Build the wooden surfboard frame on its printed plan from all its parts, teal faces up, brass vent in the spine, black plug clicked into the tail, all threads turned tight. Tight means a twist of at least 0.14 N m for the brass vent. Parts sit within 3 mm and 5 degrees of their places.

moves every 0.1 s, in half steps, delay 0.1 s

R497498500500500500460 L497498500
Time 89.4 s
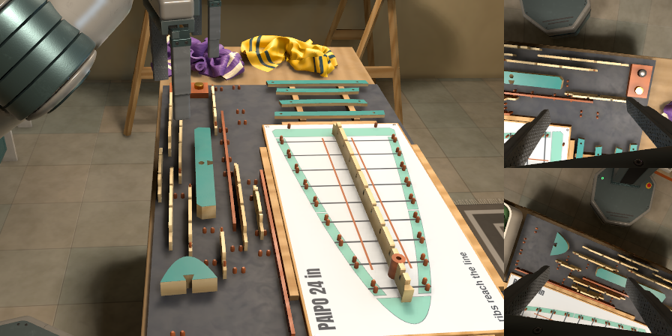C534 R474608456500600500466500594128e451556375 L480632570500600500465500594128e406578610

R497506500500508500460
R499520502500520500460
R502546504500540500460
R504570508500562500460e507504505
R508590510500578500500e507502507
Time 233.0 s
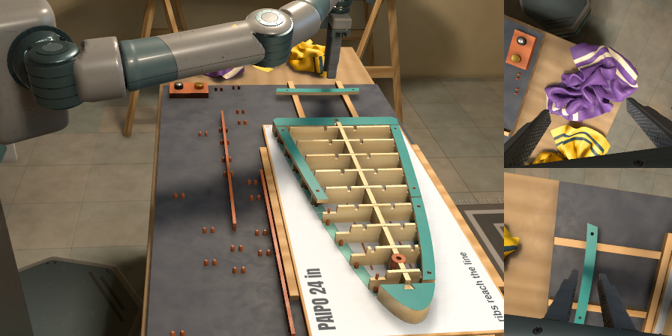C534 R562666610500600500509500400034e514614540 L469632669500600500441500581128e387578687

R498498499
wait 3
R498498496
R497500493
hold
hold
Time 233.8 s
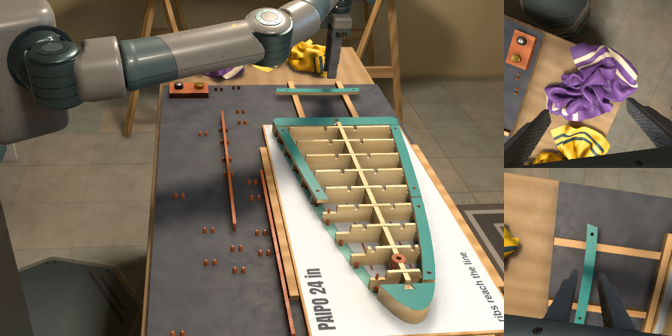C534 R562666610500600500509500400034e514614540 L469632669500600500441500581128e386578687

hold
hold
R487508498
R478518497
R472534495
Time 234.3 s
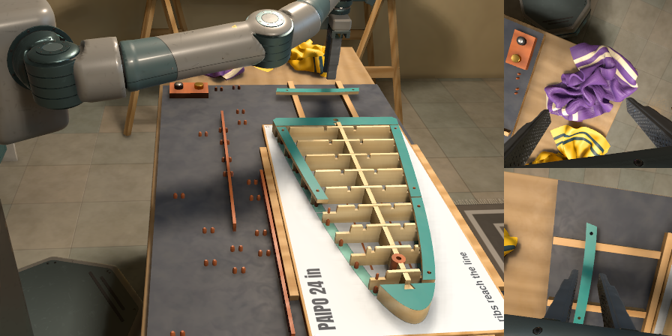C534 R561667609500600500509500400034e514615539 L469632669500600500441500581128e386578687

R473544496
R481554496
R488556499
R494550498
R497544498
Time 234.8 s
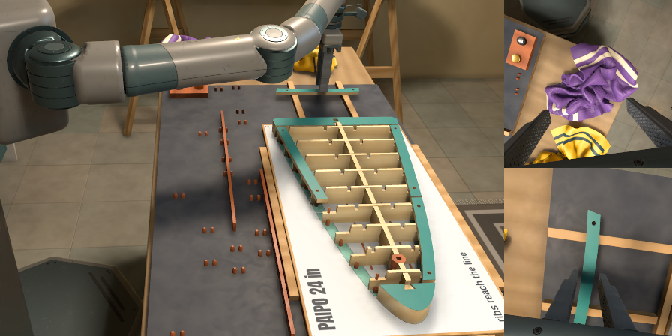C534 R557677609500600500509500400034e516621535 L469632669500600500441500581128e386578687

hold
R500514497
R498502499
R498500499500500500467
hold
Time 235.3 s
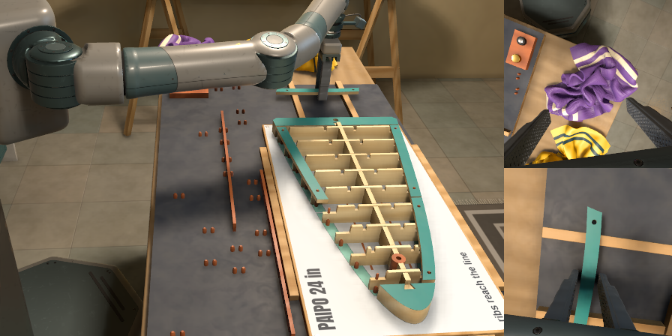C534 R557682609500600500509500400034e516625534 L469632669500600500441500581128e387578687

hold
hold
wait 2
R497480498
R498460496
R499428484501502498500
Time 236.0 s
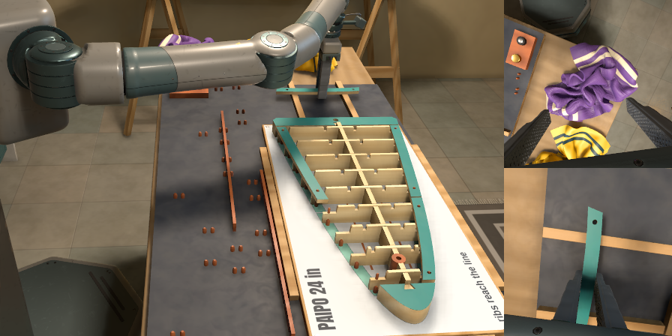C534 R557681609500600500509500400021e516624534 L469632669500600500441500581128e386578687

R499410467500508500500
R498422426500518500500
R496452384499526502500
R496482353500534500500
R494494342500536503500e519502347
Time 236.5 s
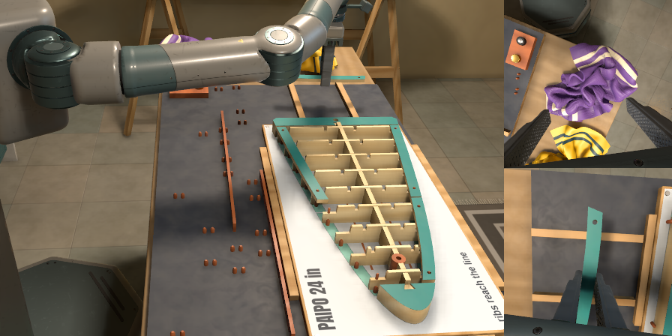C534 R557667596501600500499500400021e519618524 L469632669500600500441500581128e386578687

R493498339500536503500e509494345
R492498341499536502500e498492347
R492500341499538502500
R492500341499538502500
R492500341499538502500
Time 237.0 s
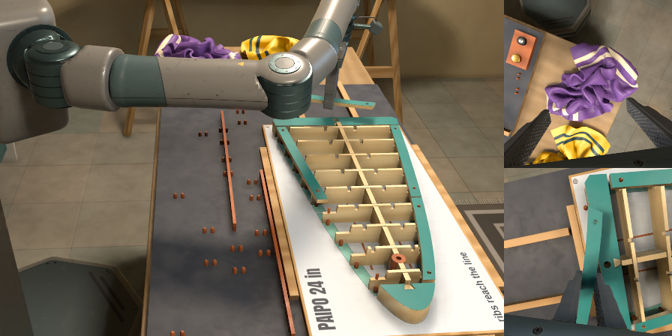C534 R557667563501600500472501404021e521618490 L469632669500600500441500581128e386578687

R494498342499536502500
R494498342499536502500
R493498343499536502500
R493498343499538502500
R493498343499538502500
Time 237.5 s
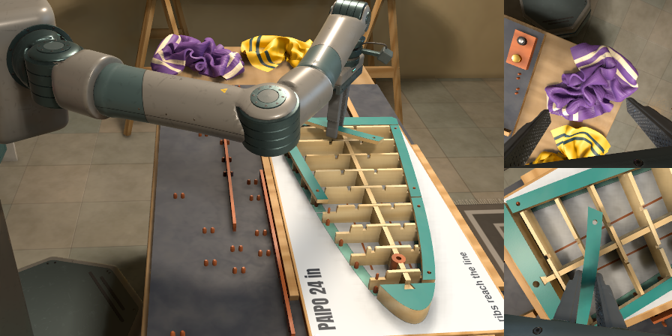C534 R556667530501600500448501415021e513619461 L469632669500600500441500581128e387578687

R493498343499538502500
R493498343500536500500
R493496343500536500500
R493496343500536500500
R493496343497536500500
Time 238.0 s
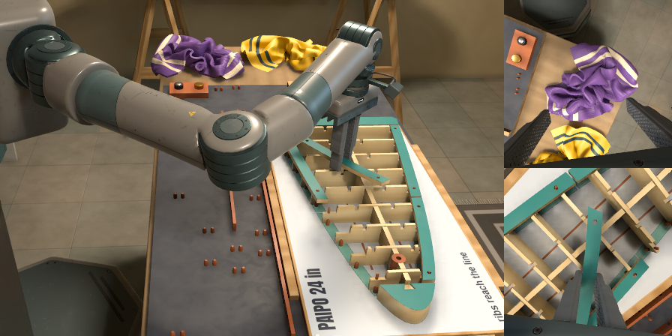C534 R555667497500600501427501432021e500620438 L469632669500600500441500581128e387578687

R493498343497536500500
R493498343497536500500
R493496343500538500500
R494496349500536500500
R495498362498532499500
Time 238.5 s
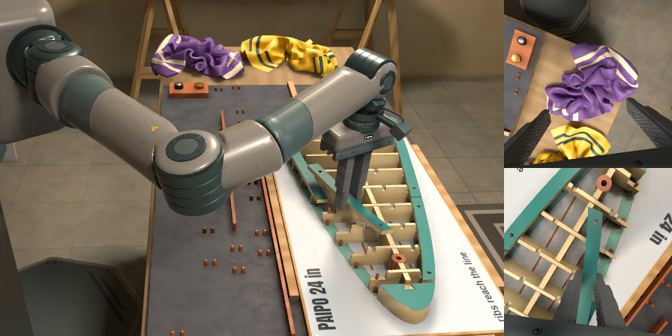C534 R554668464500600501411500453021e485620421 L469632669500600500441500581128e387578687

R494508393498524499500
R496516429498516499500
R496516463498510499500
hold
hold
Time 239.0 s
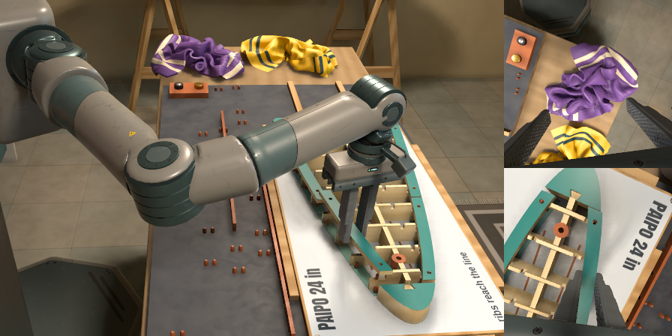C534 R554670446500600500406500467021e476620415 L469632669500600500441500581128e387578687

hold
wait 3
R498496503
hold
hold
hold
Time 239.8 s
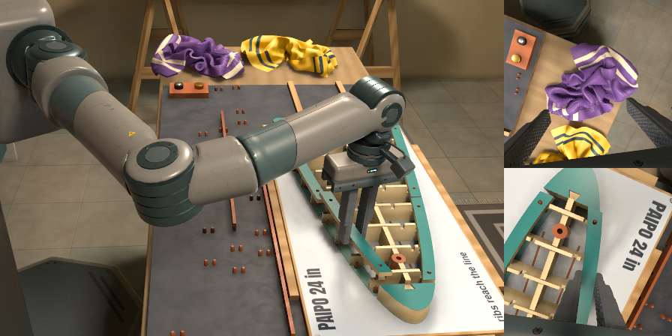C534 R554670446500600500405500467021e476620414 L469632669500600500441500581128e387578687

hold
R496504502
R498512503
R498516503
R498516503
R496518502
R496520499
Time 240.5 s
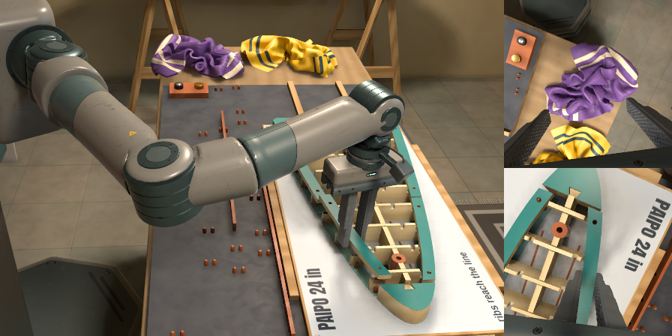C534 R554673447500600500405500467021e476620414 L469632669500600500441500581128e387578687

R497516500
R497510500500498500510
R497504500500498500508
R497500500
hold
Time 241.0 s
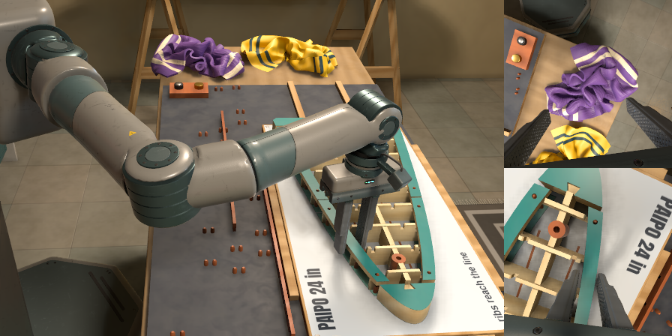C534 R554676446500600500406500467028e476620414 L469632669500600500441500581128e387578687

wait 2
R499478502
R495458504
R483430517501504498500
R461416534500508500500e504502501
R429424563500514500500e495504494
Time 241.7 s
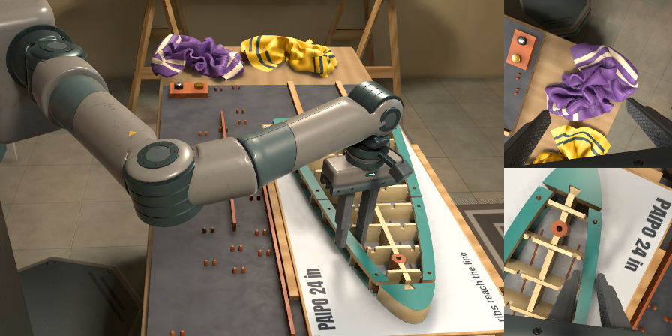C534 R553671447500600500406500467029e476619414 L469632669500600500441500581128e387578687

R403444586500518500500e487506491
R385464600500520500500
R379472606500522503500
R382474603500522503500
R389476595500520503500
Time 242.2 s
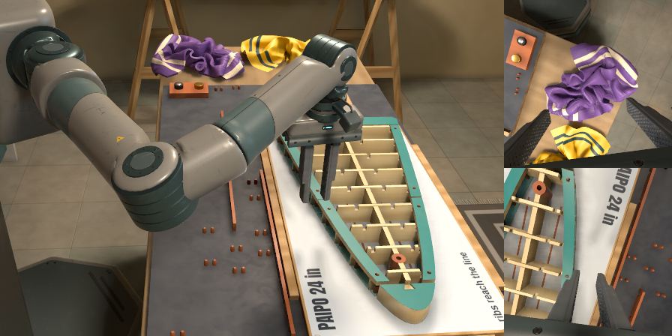C534 R535660464501600500402501479029e473620412 L469632669500600500441500581128e387579687

R409482578500516503500
R434486556
R460492533502506504500
hold
R491498506502502501500
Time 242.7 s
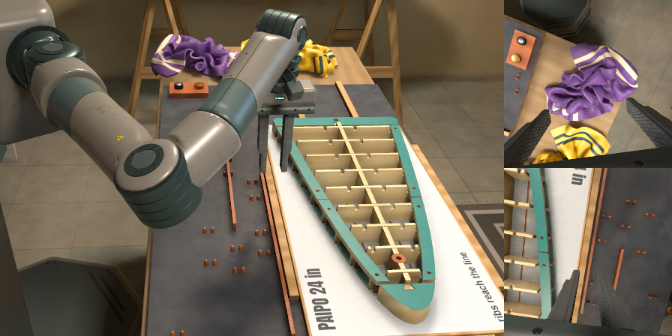C534 R518656479501600499401501489029e474619413 L469632669500600500441500581128e387578687

hold
hold
hold
R498506489500500500486
R501514471
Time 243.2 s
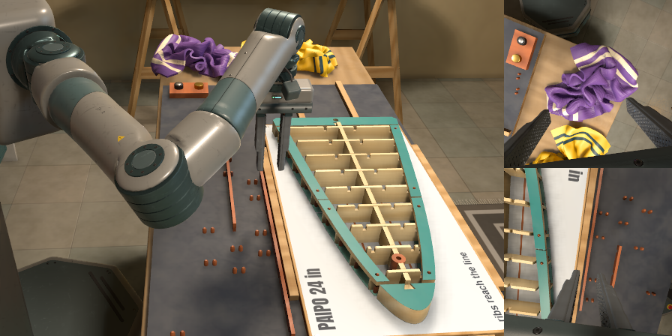C534 R517656480500600500400500490029e474619413 L469632669500600500441500581128e387578687

R504530446
R506540426e444506465
R506548411e434510461
R507552407
R505554416
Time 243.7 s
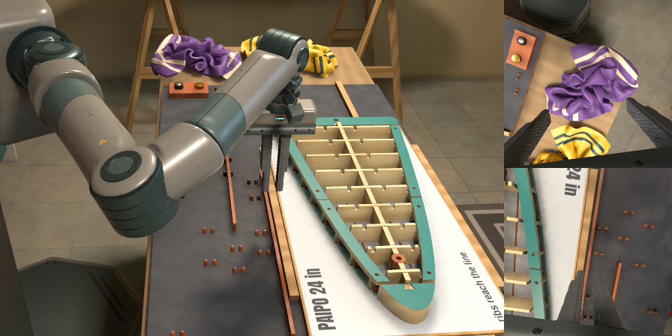C534 R519663469500600500400500490015e465620407 L469632669500600500441500581128e387579687

R505554430
R502552455
R499552477
R499550492
R498544499
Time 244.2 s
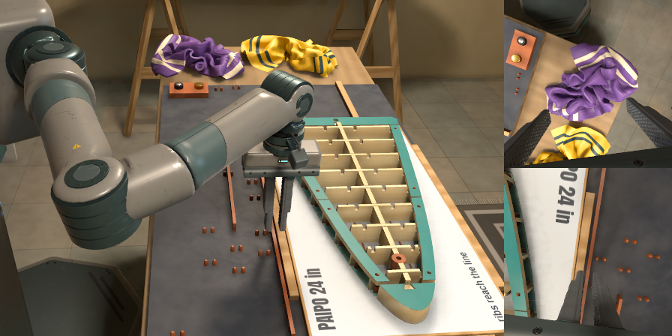C534 R520675455500600500400500490015e455620403 L469632669500600500441500581128e387578687

R497528500
R497512500
hold
R497498500500500500486
hold
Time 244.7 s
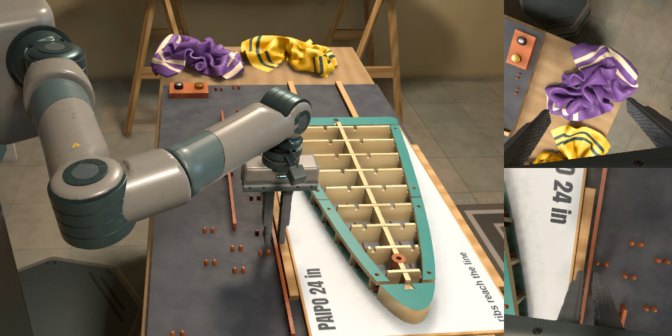C534 R520681455500600500400500490015e454620402 L469632669500600500441500581128e387578687

hold
hold
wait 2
R497480500
R499460502
R500422503e518508505
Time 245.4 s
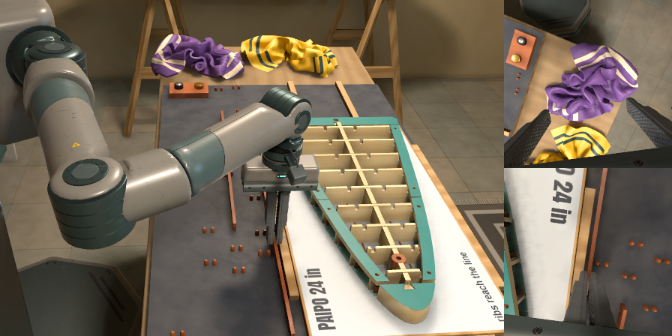C534 R520680455500600500400500490005e454620402 L469632669500600500441500581128e387578687

R509398509
R543406530
R579432555500500500500
R608464579
R622484591
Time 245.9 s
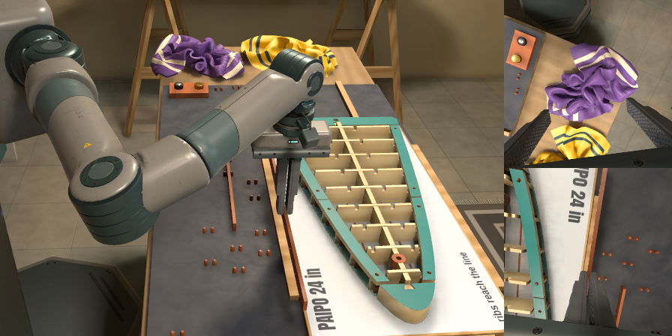C534 R526664459500600501400500490005e463620407 L469632669500600500441500581128e387578687

R625494593
R625498593
R625498593
R625498593
R622500591
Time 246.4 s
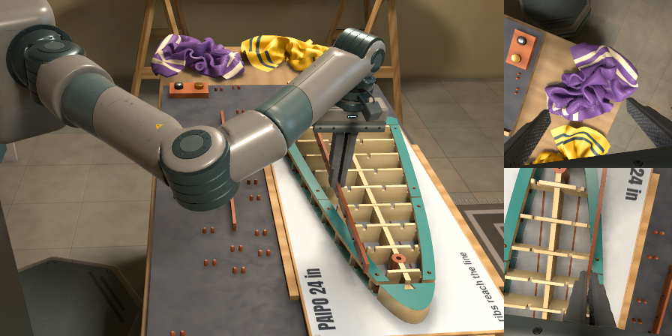C534 R552662478499600501400499490005e490620426 L469632669500600500441500581128e387578687

R613502582e586494617 Le504502498
R586512563
R556518542
R528516520
hold
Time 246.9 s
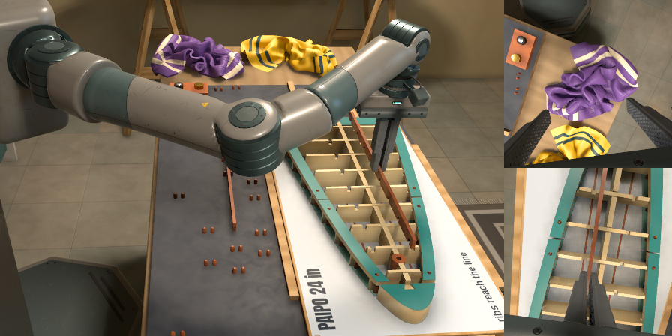C534 R574664494499600500400499490005e506619447 L469633669500600500441500581128e387578687

hold
hold
hold
R497506500
R497516500
R497522500
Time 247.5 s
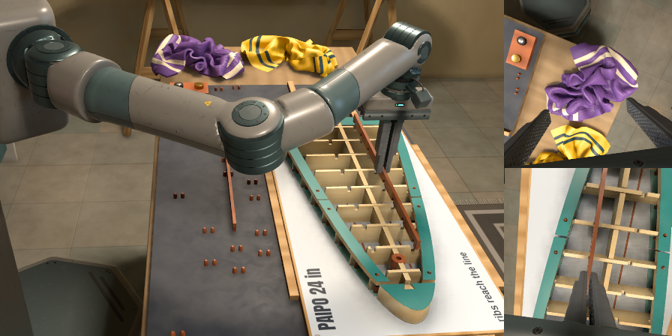C534 R576666495500600500400500490005e507620448 L469632669500600500441500581128e387578687

R497524500
R497522500
R496520499
R497516500
R497510500500500500510
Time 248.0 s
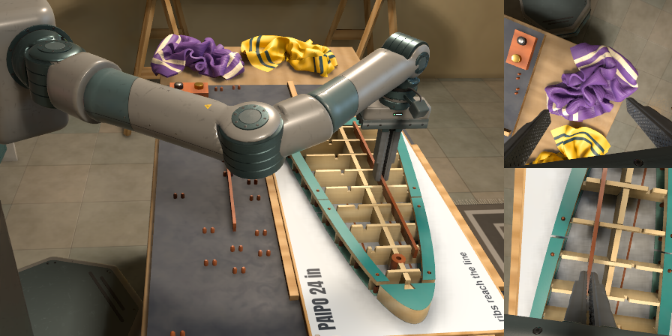C534 R576671495500600500400500490005e506621447 L469632669500600500441500581128e387578687

R497502500500500500508
R497500500
hold
hold
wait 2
R497480500
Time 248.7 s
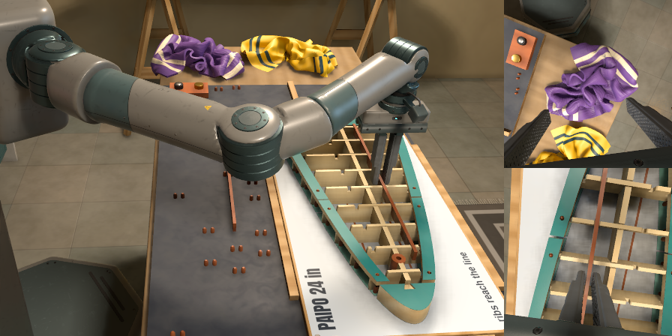C534 R576672494500600500400500490013e506622447 L469632669500600500441500581128e387578687

R493462500500494500500
R476446500500472500500
R453444501500446500500
R433458502498424499500
R421472501500412500500
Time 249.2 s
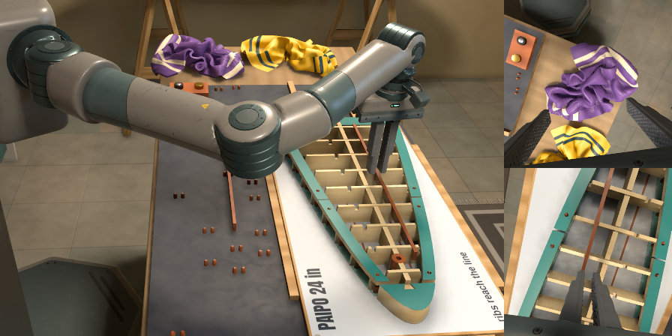C534 R571665495500600500404500472013e506620446 L469632669500600500441500581128e387578687

R416484502500406500500
R414488501500404500517
R414490501499404502500
R414490501499404502500
R414490503500404503500
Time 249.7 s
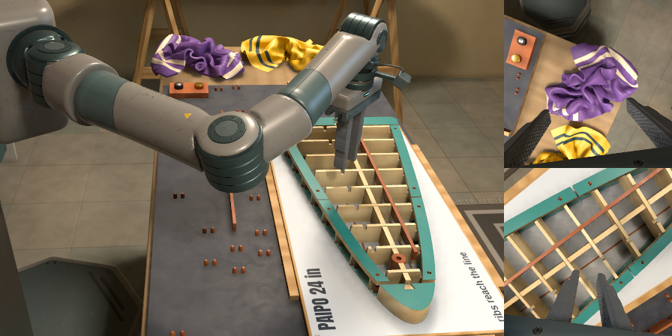C534 R555662495501600500443500418030e499620436 L469632669500600500441500581128e387578687

R414490501500404503500
R413490502500404503500
R414490501500404503500
R414490501500404503500
R416488502500404503500
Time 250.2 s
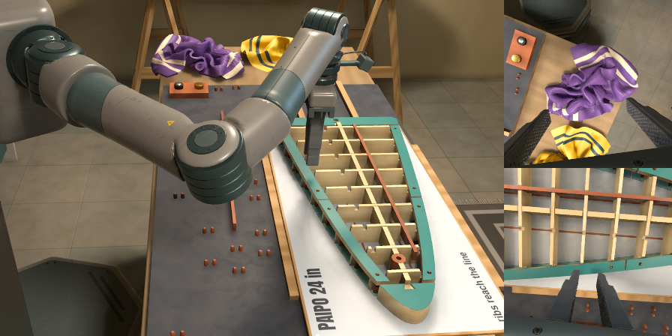C534 R537660495501600500509500400030e492620429 L469632669500600500441500581128e387578687

R416488502500406500500
R414490503500406500500
R414490501499406502500
R413490502500404503500
R414490501500404503500
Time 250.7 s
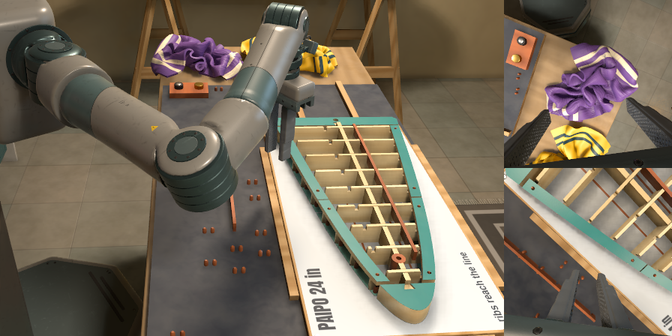C534 R520658495501600500571499430030e487619423 L469632669500600500441500581128e387578687

R416490502500404503500
R416490502499406502500
R420490502499410502500
R433492502500426503500
R448494500500444503500
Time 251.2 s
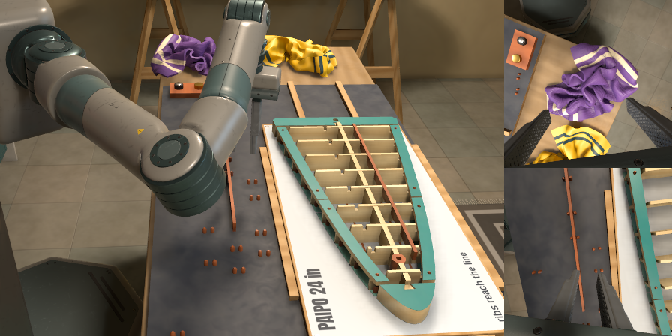C534 R503657495501600500600499490030e482619419 L469632669500600500441500581128e387578687

R468494500500468503500
R484496501
hold
hold
R497498500500500500500
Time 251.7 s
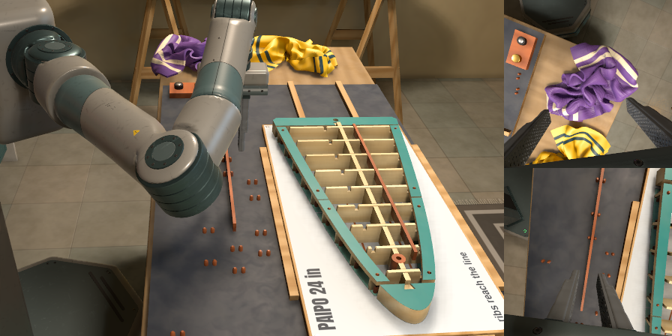C534 R498656495500600500600500510030e481618418 L469632669500600500441500581128e387578687

hold
R497502508500500500484
R494510523
R494524547
R491540572
R490552591
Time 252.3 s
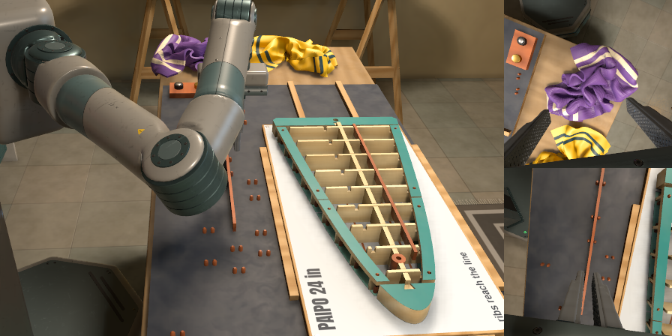C534 R498658498500600500600500509014e483619420 L469632669500600500441500581128e387578687

R489558602501500498500
R488558594
R490558574
R492558546
R494560523
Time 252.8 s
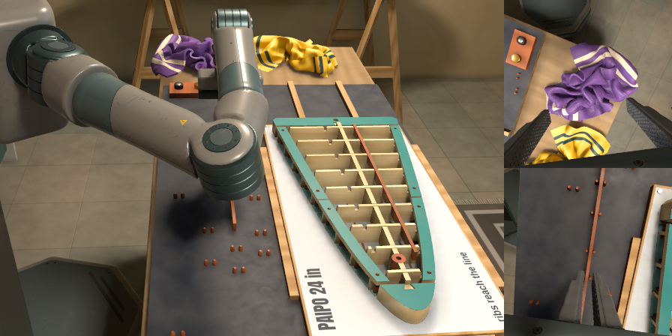C534 R496670517500600500600500509014e498623435 L469632669500600500441500581128e387578687

R496556509
R496552502
R497540500
hold
R497508500
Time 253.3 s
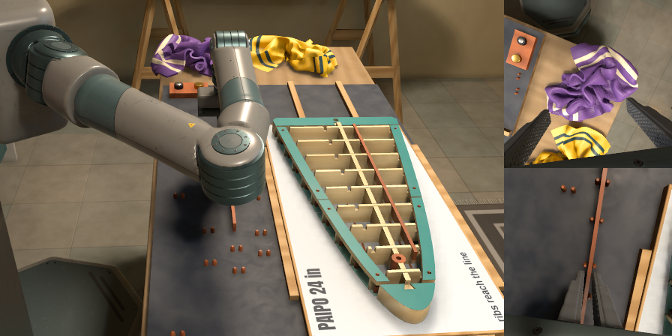C534 R496682520500600500600500509014e499627436 L469632669500600500441500581128e387578687

hold
R497498500500500500486
hold
hold
hold
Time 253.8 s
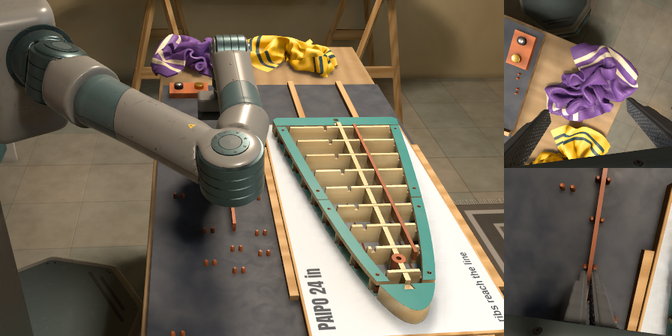C534 R496683520500600500600500509005e499627436 L469632669500600500441500581128e387578687

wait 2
R497480500
R498460499
R503424500
R511400495498498499500e514470515
R545406481
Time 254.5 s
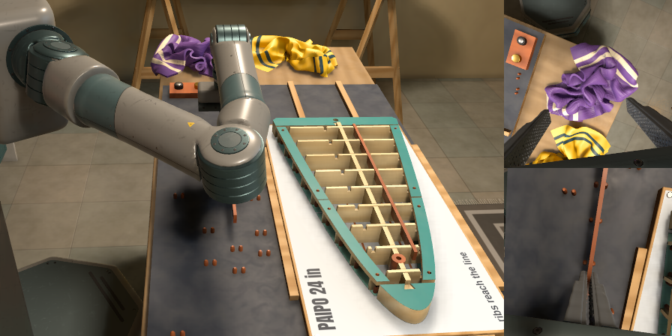C534 R496676520500600501600500509005e499626436 L469632669500600500441500581128e387578687

R585432462
R620464445
R635484436
R640494432
R642498434500502497500
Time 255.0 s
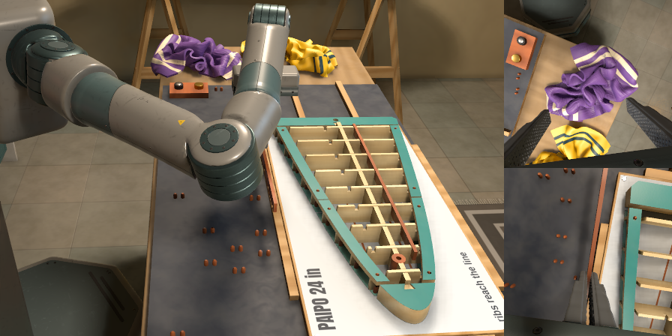C534 R517664511499600500599501510005e497622433 L469632669500600500441500581128e387578687

R644498435
R644498435
R638500436
R626504439
R595514455
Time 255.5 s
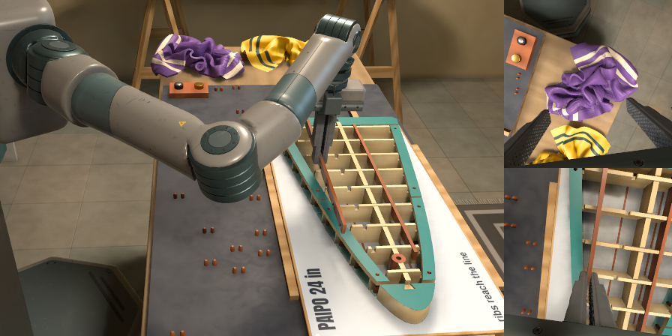C534 R546664498499600501600501510005e497623433 L469632669500600500441500581128e387578687

R562520470e514502515
R533518484e505500506
hold
hold
hold
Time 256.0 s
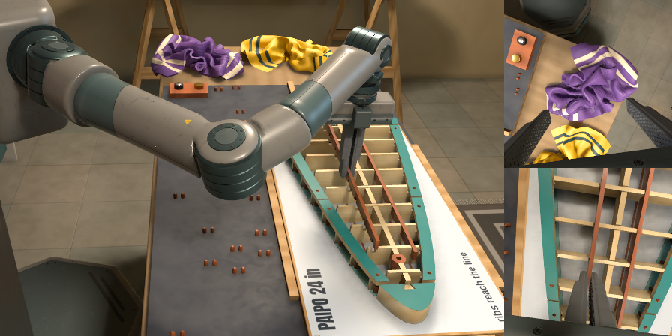C534 R558667493500600500600500510005e498623436 L469632669500600500441500581128e387578687

hold
R497508500
R497516500
R498524499
R498524499
R497522500
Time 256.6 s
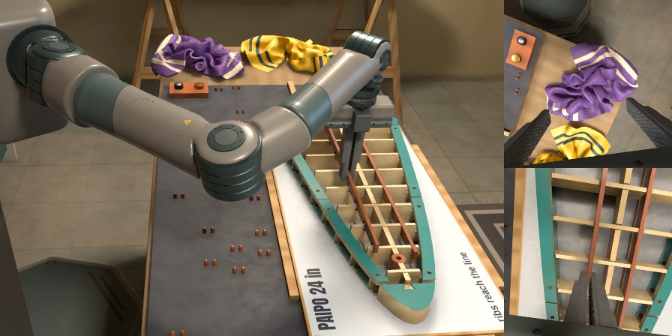C534 R558670492500600500600500510005e498624435 L469632669500600500441500581128e387578687

R497520500
R497516500
R497510500500498500510
R497504500500500500508
hold
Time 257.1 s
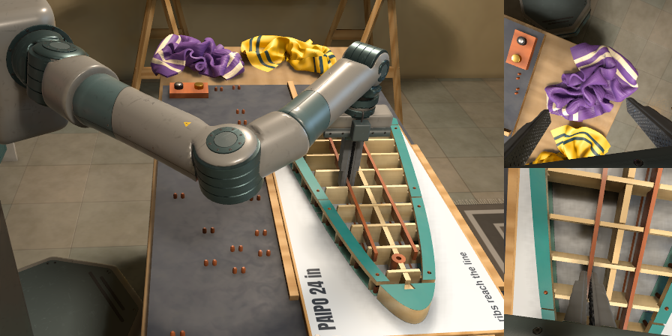C534 R558674492500600500600500510013e498624434 L469632669500600500441500581128e387578687

hold
hold
hold
R497478500
R495460504500498500500
R482438526498496499500
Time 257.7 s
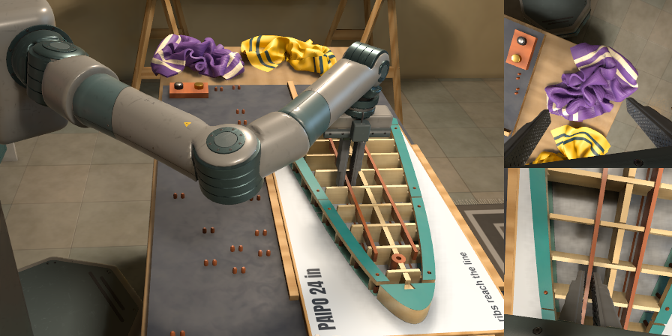C534 R558674492500600500600500510013e498625435 L469632669500600500441500581128e387578687

R460434553498492499500
R436448587498488499500
R417470611500486500500
R407488625499484502500
R404496630500484503525e541502560
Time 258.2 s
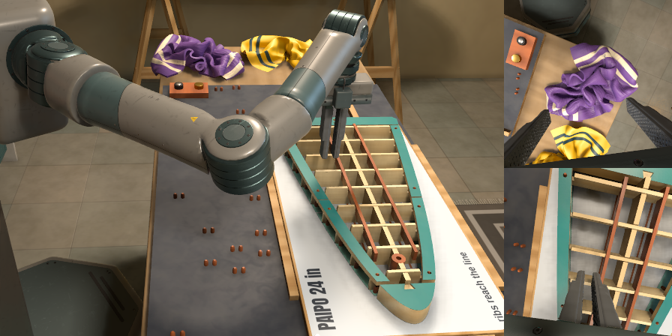C534 R548664507501600499599499517013e501623439 L469632669500600500441500581128e387578687

R401498631500484503500
R400498632502484501500e546486577
R400498632502482501500e545480585 Le506502499
R400498632502482501500e544470594
R400498632502482501500e545476607
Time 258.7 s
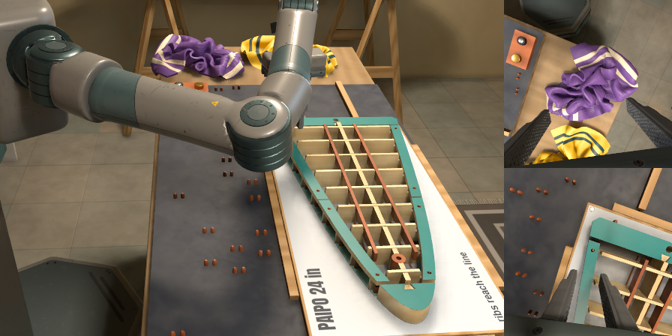C534 R528664534501600499596499528038e510622454 L469632669500600500441500581128e387578687

R401498634502484501500e542470618
R401498634502484501500e538466627
R401498634502484501500e533468638
R400496632502484501500e528478642
R400498632502482501500e520484653
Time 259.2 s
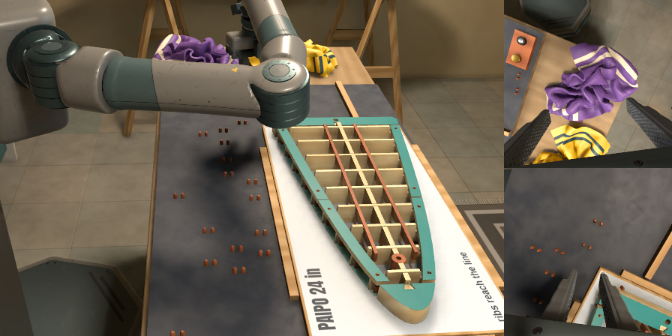C534 R508664562501600499592500540038e518615478 L469632669500600500441500581128e387578687

R401498631502482501500
R401498631502482501500
R401498631502484501500
R402498629502484501500
R407504625502484501500
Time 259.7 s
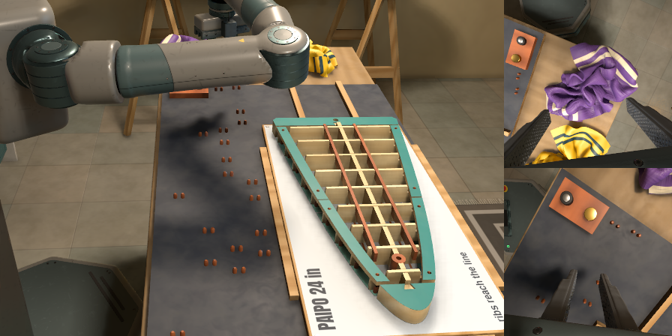C534 R488664590500600499586500551038e521612511 L469632669500600500441500581128e387578687

R414512616502486501500
R435524586502488501500e472508603
R458532553
R479526522
hold
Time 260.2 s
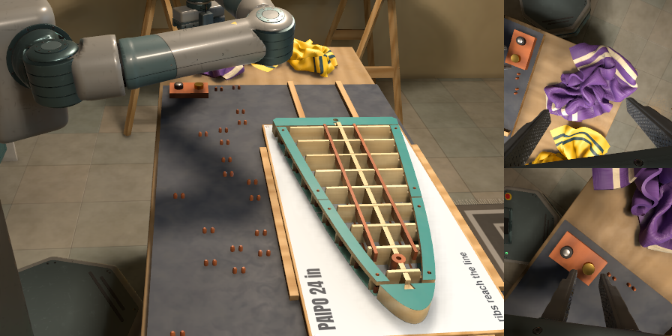C534 R473668610500600499581501558038e515612537 L469633669500600500441500581128e387578687

R498504499
hold
hold
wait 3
R499500494
hold
